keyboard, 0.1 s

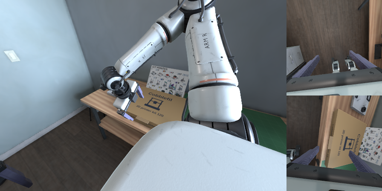R -38 353 402, 24 86 44, 40 -50 77, 128. L -402 399 33, 0 100 0, 50 0 87, 128. Base. Head -60 34. Camera 591, 0 57 82, 100 0 0

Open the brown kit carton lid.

R> a1 s1
